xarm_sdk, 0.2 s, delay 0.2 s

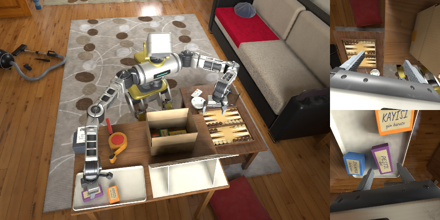R 489 -619 74, -2 -21 -98, 99 -11 0, 65. L 434 178 176, 0 0 -100, -51 -86 0, 109. Base. Camera 1025 -552 1215, -54 35 -76, 50 86 4
right.set_servo_cartesian([489.0, -618.7, 74.0, -179.9, 12.3, 83.7])
right.set_gripper_position(500)
left.set_servo_cartesian([434.4, 178.1, 176.0, 179.9, -0.1, -30.8])
left.set_gripper_position(842)
base.move(0.0, 0.0, 0.0)

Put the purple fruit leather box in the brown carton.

right.set_servo_cartesian([490.7, -618.8, 32.6, -180.0, 12.2, 83.7])
right.set_gripper_position(461)
left.set_servo_cartesian([434.3, 178.1, 176.0, 179.9, -0.1, -30.8])
base.move(0.1, 0.1, 0.0)
